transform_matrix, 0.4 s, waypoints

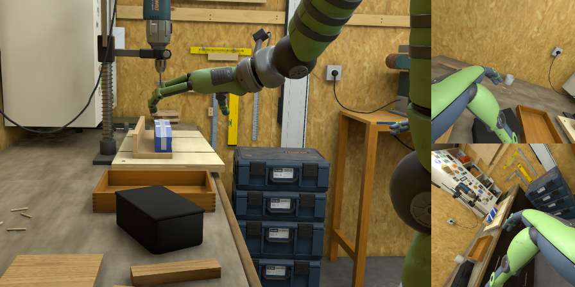R 647 -33 215, -15 96 -24, 99 15 -4, 118, tips 15 -28 141, 23 110 144, 6 110 144. L 443 552 293, 73 31 -61, 31 -94 -11, 118, tips 15 37 136, 23 -120 139, 6 -120 139. Camera -519 593 413, 98 -10 -19, -9 -100 3
right matrix: 0.003 0.988 -0.152 0.647 0.238 0.147 0.960 -0.033 0.971 -0.039 -0.235 0.215; gripper: 0.118; thumb: 0.015 -0.028 0.141; index: 0.023 0.110 0.144; middle: 0.006 0.110 0.144
left matrix: 0.607 0.312 0.731 0.443 0.107 -0.943 0.314 0.552 0.788 -0.112 -0.606 0.293; gripper: 0.118; thumb: 0.015 0.037 0.136; index: 0.023 -0.120 0.139; middle: 0.006 -0.120 0.139

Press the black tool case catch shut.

right matrix: 0.001 0.988 -0.153 0.647 0.238 0.148 0.960 -0.032 0.971 -0.038 -0.235 0.215
left matrix: 0.748 0.495 0.443 0.466 0.247 -0.826 0.506 0.552 0.616 -0.269 -0.740 0.229; thumb: 0.015 0.035 0.136; index: 0.023 -0.116 0.141; middle: 0.006 -0.117 0.140
